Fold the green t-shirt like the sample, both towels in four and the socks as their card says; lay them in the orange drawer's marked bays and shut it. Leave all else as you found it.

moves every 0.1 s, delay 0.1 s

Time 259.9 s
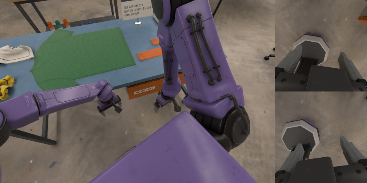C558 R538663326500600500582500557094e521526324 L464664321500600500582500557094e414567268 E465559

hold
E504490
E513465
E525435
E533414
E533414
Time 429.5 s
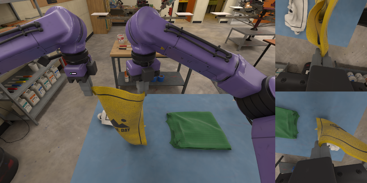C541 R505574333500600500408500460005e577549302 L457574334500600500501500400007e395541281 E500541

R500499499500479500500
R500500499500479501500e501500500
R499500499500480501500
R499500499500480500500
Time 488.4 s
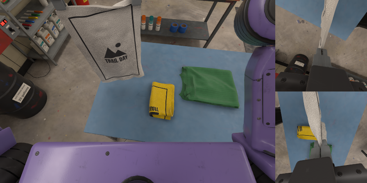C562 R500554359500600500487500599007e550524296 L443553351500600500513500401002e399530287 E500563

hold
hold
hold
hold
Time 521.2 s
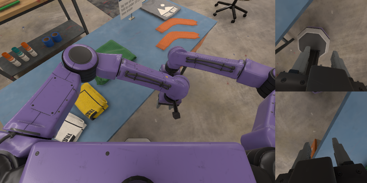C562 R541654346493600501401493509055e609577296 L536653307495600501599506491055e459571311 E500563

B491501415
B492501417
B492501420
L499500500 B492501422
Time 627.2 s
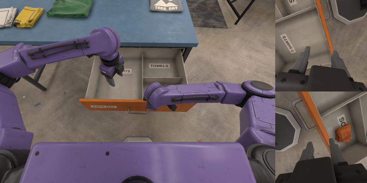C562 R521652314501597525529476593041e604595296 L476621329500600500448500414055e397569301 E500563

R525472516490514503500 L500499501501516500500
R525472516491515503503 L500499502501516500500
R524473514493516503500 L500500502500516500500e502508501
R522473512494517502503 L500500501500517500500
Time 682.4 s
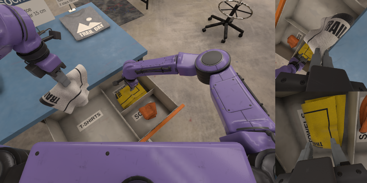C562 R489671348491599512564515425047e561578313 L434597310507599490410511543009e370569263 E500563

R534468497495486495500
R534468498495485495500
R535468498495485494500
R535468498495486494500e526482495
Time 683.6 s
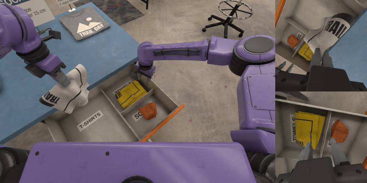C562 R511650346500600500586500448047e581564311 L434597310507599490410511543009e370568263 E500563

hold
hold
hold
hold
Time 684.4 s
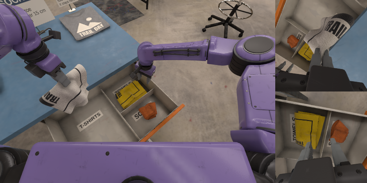C562 R511650347500600500586500448047e580564311 L434597310507599490410511543009e370568263 E500563

hold
hold
R512494498500497500500 L509504500501503500500
R524488496500494500500e525495492 L518508500501506499500
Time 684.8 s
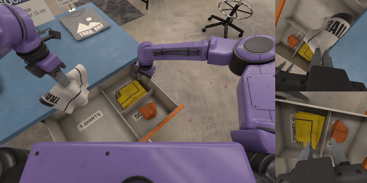C562 R511650346500600500586500449047e580564311 L434597310507599491410511543009e370568263 E500563

R534483494500491500500 L526512499500508499500
R536483494500490500500 L529512499500509499500e509510521
R536483493500490500500 L528512499500508499500
R535483493500490499500 L527512499501508499500
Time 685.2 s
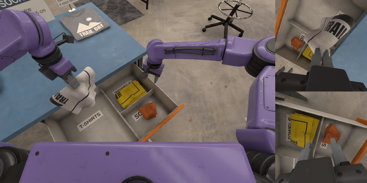C562 R522644345499600500591501458047e590561308 L442601310508599490415512551009e371570268 E500563

R535482493500490499500e531493482 L526512499501508499500
R535482494500490499500e530495481 L527512499501509499500
R536483494499490500500e531498479 L527512500501509498500
R535483494499490500500e529496478 L528512500500508498500
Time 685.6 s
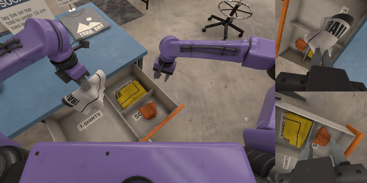C562 R534638342500600501595500469047e602558301 L452606310508599490420512559009e376574277 E500563

R535483493499490500500e528497477 L527512499500508498500
R535482493500490499500e527499476 L527512499500508499500
R535482493500490499500 L527512499501508499500
R536483493500490499500 L527512499501508499500
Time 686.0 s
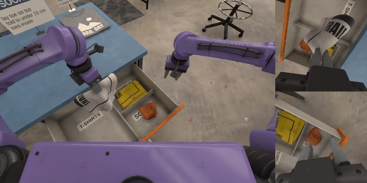C562 R546632340500600500598500481047e612558293 L461610310508599489426514566009e381577284 E500563

R535483494499490500500 L527512499501509498500
R535483494499490500500 L526512499501509498500
R535483494499490499500 L527512499500509498500
R534484494500491499500 L527513499500508499500
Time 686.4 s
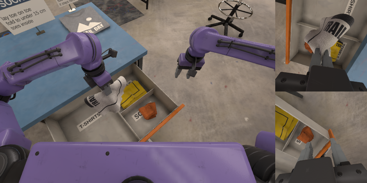C562 R558626338499600500600501493047e620557284 L471615309509599489433514573009e387581291 E500563

R523488495500494499500 L529516501e523518517
R512494497 L530520504501503499500
L531523506
L531523506
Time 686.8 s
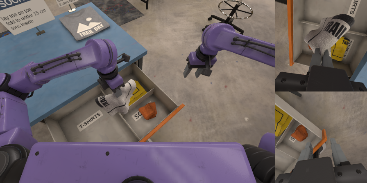C562 R566622336500600500600500500047e624558277 L481621310509599488438515577009e395586298 E500563

L531523506
R500500500 L532523506
L532523506e529521508
L532523506
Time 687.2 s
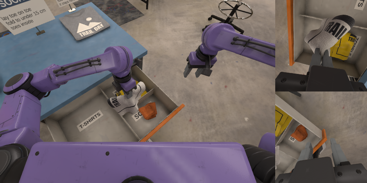C562 R566622336500600500600500500047e624558277 L492629312509599488438515577009e405592302 E500563

L531524506
L531524506
L531523506
L530523505e529518500
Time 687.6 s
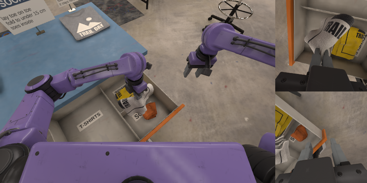C562 R566622336500600500600500500047e624558277 L503637314509599488438515577009e416598304 E500563

L522525504
L513527503
L506528503
L504528502e505518491
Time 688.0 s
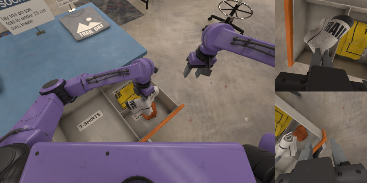C562 R566622336500600500600500500047e624558277 L510646315509599488438515577009e424604304 E500563

L504528502e505518490
L503527503e504516491
L498520507e500510493
L492512512e495505496
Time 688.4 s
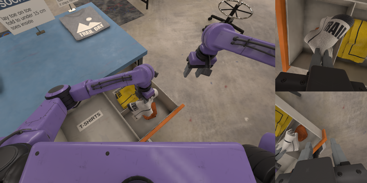C562 R566622336500600500600500500047e624558277 L512656316509599488438515577009e426610301 E500563

L487506516e492501497
L485504518e492500498
L485504518
L486504518
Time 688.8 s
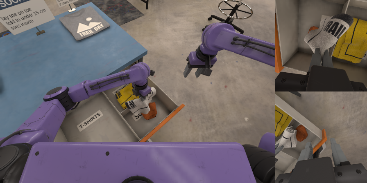C562 R566622336500600500600500500047e625558277 L508659322509599488438515577009e424611300 E500563

L486506517
L486508517
L486510516
L486510516e496504496
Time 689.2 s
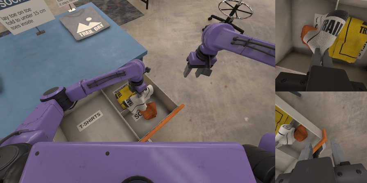C562 R566622336500600500600500500047e624558277 L503661328509599488438515577009e422611299 E500563

L487510516e497504496
L487510516e497504496
L487511516
L488513515501501500500
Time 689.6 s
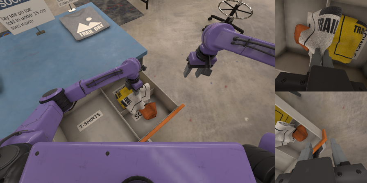C562 R566622336500600500600500500047e624558277 L498665334509599488438515577009e421612298 E500563

L488514514502501501500
L489514513
L488514513502500501500
L489513512502500501500
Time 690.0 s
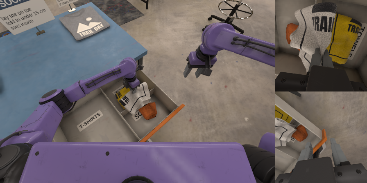C562 R566622336500600500600500500047e624558277 L494670339508599490438513577009e420612297 E500563

L492509509
hold
hold
hold
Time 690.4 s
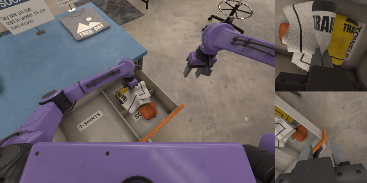C562 R566622336500600500600500500047e625558277 L492673341508599491438512577009e420613297 E500563

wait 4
L497505504501501502500e503504498
L494511508503501503500
L492516510504500503500
L491517511505500503500
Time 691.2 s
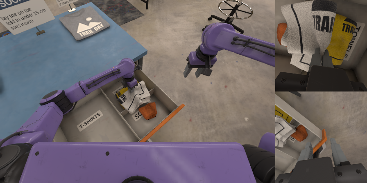C562 R566622336500600500600500500047e624558277 L491674343506599492438510578009e421614297 E500563

L491517511504500503500
L491516511504501504500
L491514511505500504500
L490512512507500505500e502503498
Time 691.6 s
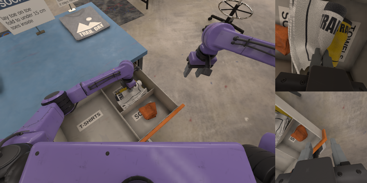C562 R566622336500600500600500500047e625558277 L488680346503600496438505578009e422614296 E500563

L490511512508500505500e502503497
L490510512508501506500e503503498
L490510512508501506500
L490510512507500506500
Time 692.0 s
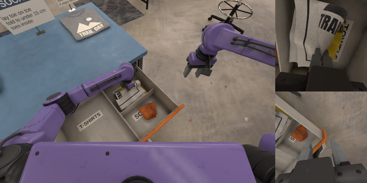C562 R566622336500600500600500500047e624558277 L485685351497600504438495578009e423615296 E500563

L489511513508500506500
L489511514509500506500
L489512514509500507500
L489512514509500507500
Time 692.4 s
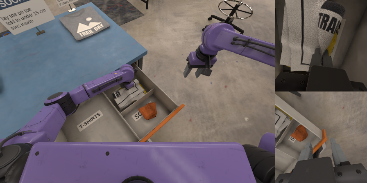C562 R566622336500600500600500500047e624558277 L481688355490599513439484577009e423615296 E500563

L490511512508500506500
L491510510507500505500e505504499
L492509509505500504500
L493508508505500504500
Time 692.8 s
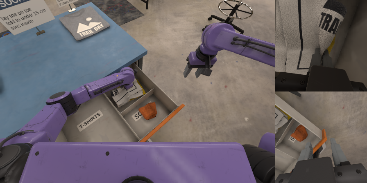C562 R566622336500600500600500500047e624558277 L477692360483596522440473575009e425616296 E500563

L495505506
hold
hold
hold
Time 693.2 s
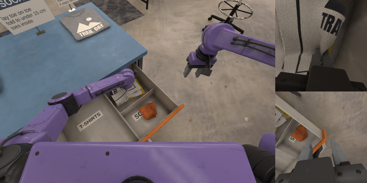C562 R566622336500600500600500500047e624558277 L476695362480595525441468574009e426616296 E500563

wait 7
L499500501501500501510
L499500501500499501500
L499500501500499501510
hold
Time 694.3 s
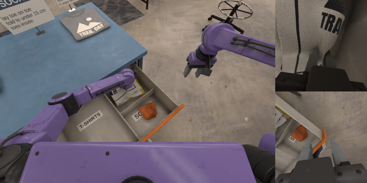C562 R566622336500600500600500500047e624558277 L475695362479595525441467574022e426616296 E500563

L500499500501500500511
hold
L500499500501500500511
L500500500501500501500
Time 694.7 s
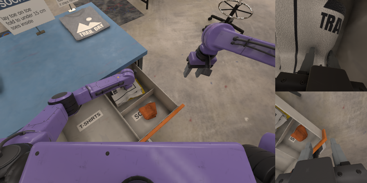C562 R566622336500600500600500500047e624558277 L475694362479594526441467573044e426616296 E500563

L500498500
L502490497501500501500
L505481494501500501500e493499499
L507474491502500501500e492499499
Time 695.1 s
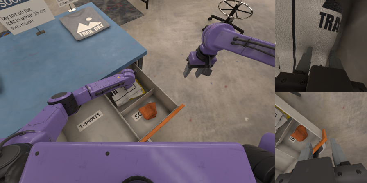C562 R566622336500600500600500500047e624558277 L476692362478594527441465573044e426616296 E500563

L508472490e493498499
L510469487499500500500e494496501
L513468484497500498500e495496502
L514466483495500497500e495496502
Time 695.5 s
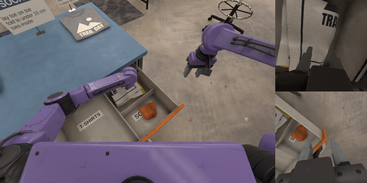C562 R566622336500600500600500500047e624558277 L479682358478594528441465573044e423615296 E500563

L515466482494500496500e496495503
L515465482494500496500e498494504
L513466481494499496500e497494504
L503468479495493495500e490494501
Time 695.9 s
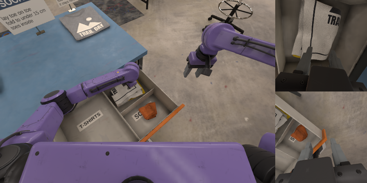C562 R566622336500600500600500500047e624558277 L484670351483596522440472575044e421613297 E500563

L493471476495487494500e482494498
L484472474495483494500e476492496
L482473473495481494500e474490495
L481473473496481494500e473488495
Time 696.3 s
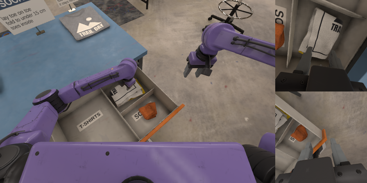C562 R566622336500600500600500500047e624558277 L482660343487598515428480567044e416611297 E500563

L482473473496480495500e472486495
L481473473496480495500
L481473473495480495500
L482473473495481494500
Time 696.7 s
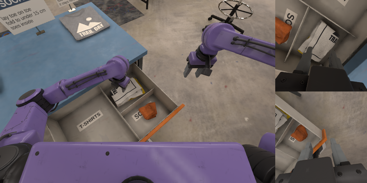C562 R566622336500600500600500500047e624558277 L475650334491599509413488548044e406607295 E500563

L482473473495481494503
L482473473495481494500e471481487
L483474475495482494500e474482486
L488482482497487496500
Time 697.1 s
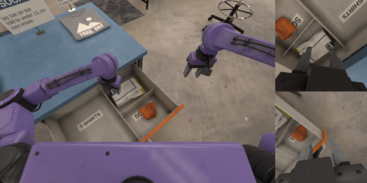C562 R566622336500600500600500500047e624558277 L469641324498600503404497528047e395600291 E500563

hold
hold
hold
hold
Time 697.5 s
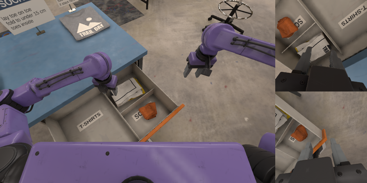C562 R566622336500600500600500500047e625558277 L467637321500600501402500520047e391597288 E500563

hold
hold
R493499494500496500503 L492492513500494500500
R486499488500493500505e499502502 L484484527500489500504
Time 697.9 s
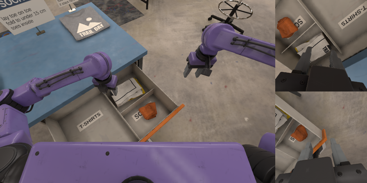C562 R566622336500600500600500500047e625558277 L467637321500600500402500520047e391597289 E500563

R480498483500490500500 L478477538500484500500
R478499482500489500500 L477477540499484500500
R478498482500489500500 L477477540500483500500e501486507
R478498482500489500505 L477477540500484500505e502487507
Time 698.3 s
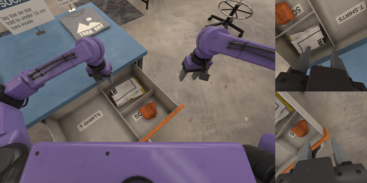C562 R559622331500600500599499511052e624558278 L460630333500600500400500502051e390591290 E500563

R479498482499489500500 L477477539500484500500e502487507
R480498483499490500500 L478478537500485500500e503486508
R486499488500493501500 L485485526501489500500e503491506
L492492513
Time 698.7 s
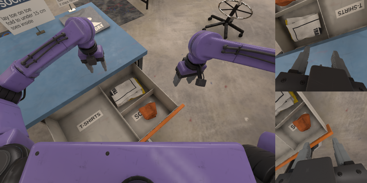C562 R552621325501600500597499524057e622556280 L452622347500600499402500483056e390586293 E500563

hold
L500499500
L500500500500500500500
L500500500
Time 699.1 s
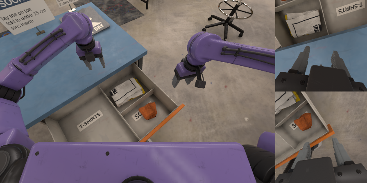C562 R551621324500600501597500526057e622556280 L451621349500600500402500480056e390585293 E500563

hold
hold
B493500506
B481500517
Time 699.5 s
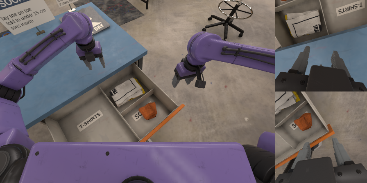C562 R551621324500600500597500526057e622556280 L451621349500600500402500480056e391585293 E500563

B466499530
R498497495 L498497495 B454498541
B445498549
R498499498 B439497553
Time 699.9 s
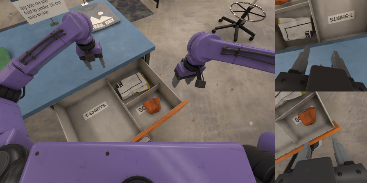C563 R551621324500600500597500526057e623556280 L451621349500600500402500480056e392585298 E500563

L500500499 B436497556
B436497556
B440497551
B448498545
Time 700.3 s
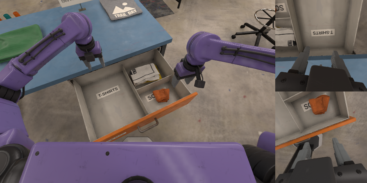C562 R551621324500600500597500526057e623556281 L451621349500600500402500480056e392585299 E500563

R501500501 B458498535
R502501502499500500500 L502501503 B471499525
B485500513
R502501503 L502502504 B496500504
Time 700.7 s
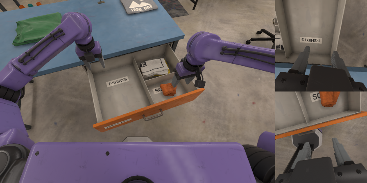C562 R551621324500600500597500526057e622556282 L451621349500600501402501480056e391585295 E500563

B500500506
R501501502 L501501502 B501500514
B501500523
R498499498 B500500531
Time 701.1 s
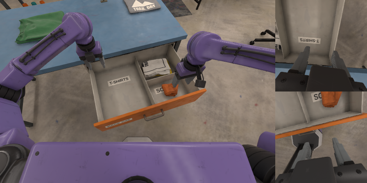C563 R551621324500600500597500526057e622556279 L451621349500600500402500480056e391585294 E500563

L498500499 B500500537
B500500543
B500500549
B500500555
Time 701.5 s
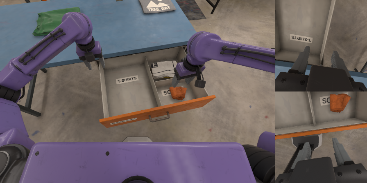C562 R551621324500600500597500526057e623556278 L451621349500600500402500480056e392585295 E500563

B500500560
R498500500 B500500565
L499500500 B500500570
R499500500 B500500575
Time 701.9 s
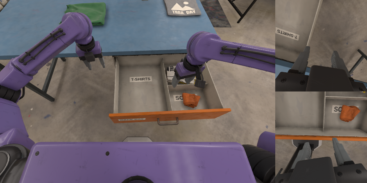C562 R551621324500600500597500526057e623556277 L451621349500600500402500480056e392585296 E500563

B500500578
L499500499 B500500581
B500500584
B500500587
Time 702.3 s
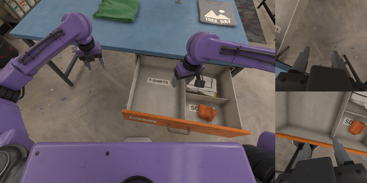C562 R551621324500600500597500526057e623556277 L450621349500600500402500480056e392585296 E500563

B500500588
B500500589
B500500589
B500500589
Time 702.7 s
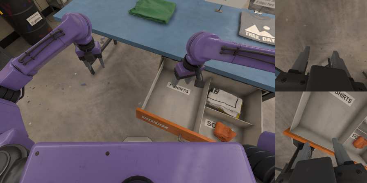C562 R551621324500600500597500526057e624556276 L450621349500600500402500480056e392585296 E500563

B500500588
B500500587
B500500584
B500500582
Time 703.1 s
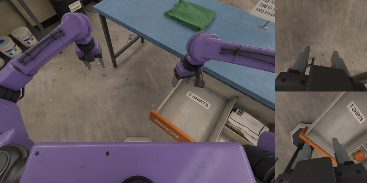C562 R551621324500600500597500526057e624556277 L450621349500600500402500480056e392585296 E500563

B500500579
B500500575
B500500570
B500500566
